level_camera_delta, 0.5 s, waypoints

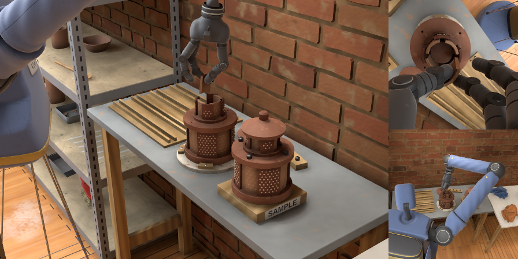R 13 569 1469, -13 99 -1, -97 -13 20, 13, tips 0 -12 176, 15 38 178, -15 9 176. Base. Camera 826, -1 45 89, 100 3 0

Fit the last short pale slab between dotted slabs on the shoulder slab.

R499536504500505502496t500502499i500499500m500497499 B500500500
